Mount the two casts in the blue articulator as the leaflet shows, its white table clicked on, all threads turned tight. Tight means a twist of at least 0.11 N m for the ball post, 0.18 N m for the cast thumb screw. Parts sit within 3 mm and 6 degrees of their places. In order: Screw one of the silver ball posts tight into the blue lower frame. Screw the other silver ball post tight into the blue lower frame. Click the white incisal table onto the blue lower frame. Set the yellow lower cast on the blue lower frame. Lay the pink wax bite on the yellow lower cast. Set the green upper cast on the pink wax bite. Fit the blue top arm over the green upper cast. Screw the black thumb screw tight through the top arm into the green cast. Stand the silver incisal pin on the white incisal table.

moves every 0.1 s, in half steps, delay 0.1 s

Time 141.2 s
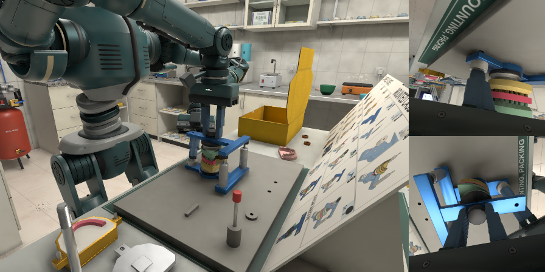C519 R505548388499600499413500550026e451472339 L491566395490566426599501488000e534512499

hold
hold
R501496502
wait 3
R502498499500500500510
R500498500500500500509
hold
R500500500
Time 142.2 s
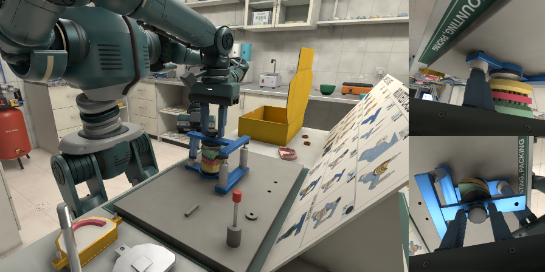C519 R505547388499600499413500550036e452472339 L491566395490566426599501488000e534512499

R502500499500478500500
R500502500500436500500
R499502498500406500500
R499502498500398500500
R500500500500396500500
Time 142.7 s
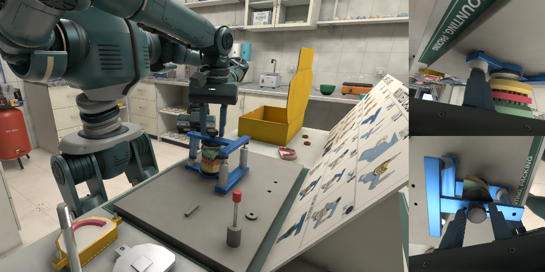C519 R505547388499600499400499503035e451475338 L491566395490566426599501488000e534512499

R500500500500394500500
R500500500500394500500
R500502500500396500500e501508497
R502500499500396500500
R500500500500394500500
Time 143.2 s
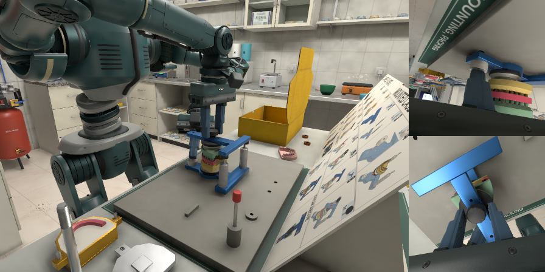C519 R505547388499600499441499419035e452478337 L491566395490566426599501488000e534512499

R500500500500396500500
R500502500500396500500
R502502499500396500500
R500500500500396500500
R500500500500396500500e499504498
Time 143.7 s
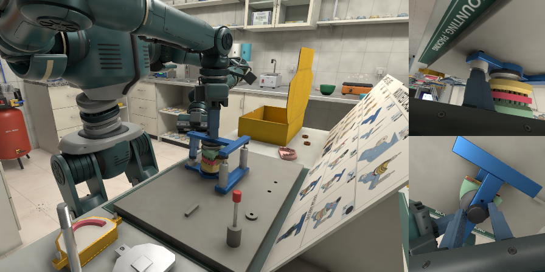C519 R505547388500600499524499403035e452481336 L491566395490566426599501488000e534512499

R500500500500394500500
R500500500500396500500
R500500500500396500500
R500502500501394502500
R500500500501394502500
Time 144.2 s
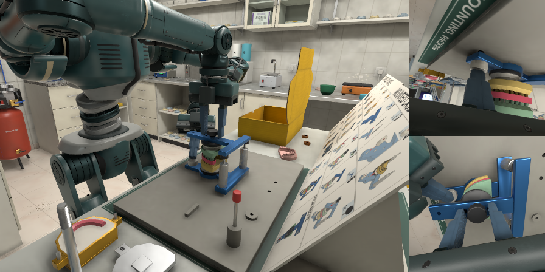C519 R505547388500600499596500473035e451483336 L491566395490566426599501488000e534512499

R502500499500396500500
R502500499500396500500e500500500
R500500500500396500500
R500500500500394500500
R499502498500396500500
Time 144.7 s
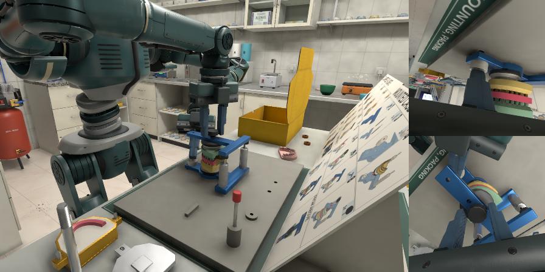C519 R505547388500600499577501564035e451485335 L491566395490566426599501488000e534512499

R499500498500396500500
R500500500500396500500
R501500502500396500500
R500502500500394500500
R500500500500396500500e501496502
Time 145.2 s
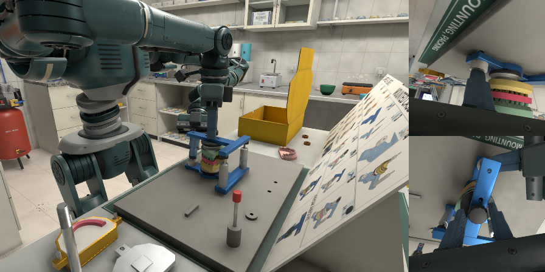C519 R505547388500600499491501600035e451487335 L491566395490566426599501488000e534512499

R500500500500418500500
R502500499500460500500
R500502500
R500500500
R500500500500500500485
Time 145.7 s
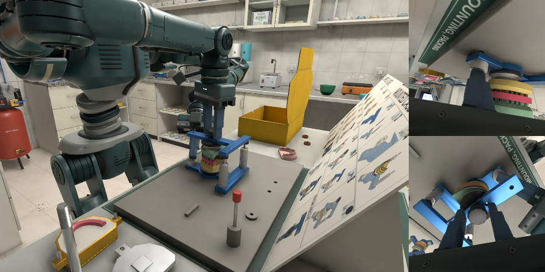C519 R505547388500600499447500585035e451487335 L491566395490566426599501488000e534512499

hold
hold
hold
hold
R500500500500500500492
R500500500500522500500
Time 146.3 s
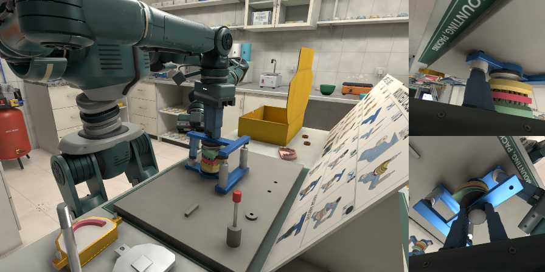C519 R505547388500600499447500585026e451487335 L491566395490566426599501488000e534512499

R500500500500564500500
R500500500500594500500
R502500499500604500500
R502500499500604500500
R502500499500606500500
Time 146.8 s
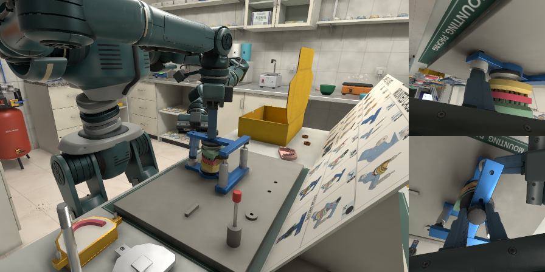C519 R505547388500600499513501599026e451486335 L491566395490566426599501488000e534512499

R502500499500604500500
R502500499500604500500
R502500499500604500500
R500500500500606500500e498484501
R500500500500606500500
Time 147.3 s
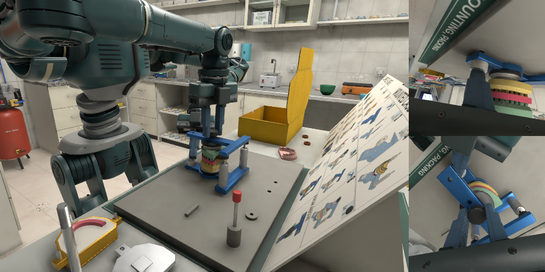C519 R505547388500600499593500537026e451484335 L491566395490566426599501488000e534512499

R500500500500604500500
R500500500500604500500
R499500498500606500500
R499500498500604500500
R500500500500604500500
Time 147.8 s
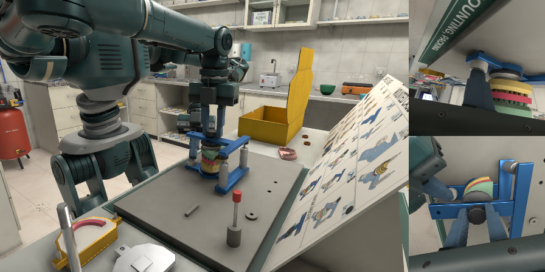C519 R505547388500600499588500453026e451482336 L491566395490566426599501488000e534512499

R500500500500604500500
R500500500500604500500
R500500500500606500500
R500500500500606500500e501484504
R500500500500604500500
